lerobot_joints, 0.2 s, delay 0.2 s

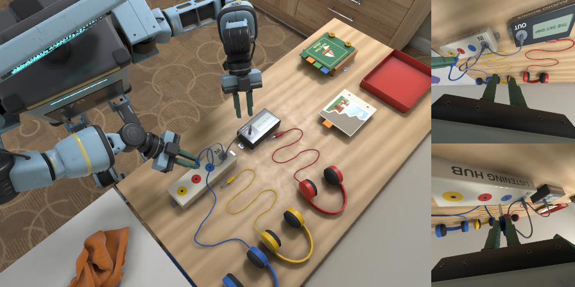R joints 139 1 -111 103 -139 42 -89, 501 189 117, 50 63 -59, -73 67 10, 13. L joints 95 90 -44 126 91 -70 17, 477 387 196, 54 -21 -82, 36 93 0, 25. Torso joints 303. Base. Camera 874 49 902, -43 25 -86, 54 84 -3
{"right_j1.pos": 138.8, "right_j2.pos": 0.9, "right_j3.pos": -110.6, "right_j4.pos": 103.4, "right_j5.pos": -139.2, "right_j6.pos": 41.8, "right_j7.pos": -88.8, "right_grip.pos": 12, "left_j1.pos": 95.0, "left_j2.pos": 89.8, "left_j3.pos": -43.8, "left_j4.pos": 125.5, "left_j5.pos": 90.6, "left_j6.pos": -70.5, "left_j7.pos": 16.6, "left_grip.pos": 22, "t1.pos": 303.3, "forward.pos": 0.0, "left.pos": 0.0, "turn_left.pos": 0.0}

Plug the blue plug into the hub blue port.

{"right_j1.pos": 138.7, "right_j2.pos": -6.5, "right_j3.pos": -112.0, "right_j4.pos": 97.1, "right_j5.pos": -141.2, "right_j6.pos": 42.1, "right_j7.pos": -90.5, "right_grip.pos": 0, "left_j1.pos": 94.9, "left_j2.pos": 89.8, "left_j3.pos": -44.0, "left_j4.pos": 125.6, "left_j5.pos": 90.5, "left_j6.pos": -70.2, "left_j7.pos": 16.7, "left_grip.pos": 22, "t1.pos": 304.6, "forward.pos": 0.0, "left.pos": 0.0, "turn_left.pos": 0.0}
